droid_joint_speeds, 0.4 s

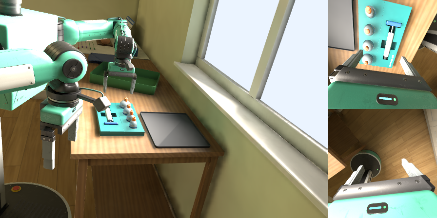R joints 132 79 -116 125 -75 98 -135, 421 -396 242, 0 0 -100, 0 -100 0, 110. L joints 95 62 -92 136 94 -90 7, 396 245 150, -1 0 -100, -92 -39 1, 110. Torso joints 580. Base. Camera 652 -928 633, -3 91 -41, 98 11 18

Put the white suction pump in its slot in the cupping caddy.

done
